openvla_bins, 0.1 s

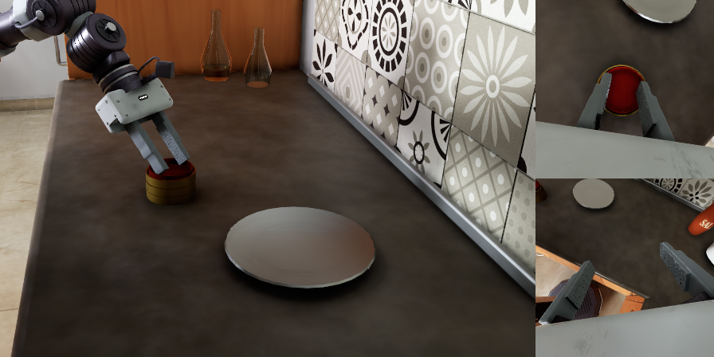R -224 24 378, 64 40 66, 72 -1 -69, 104. L -145 -19 961, 54 84 -1, -56 34 -76, 39. Camera 453, 3 -90 -43

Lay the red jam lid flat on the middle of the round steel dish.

128 128 128 128 128 128 255 128 124 126 128 128 128 101
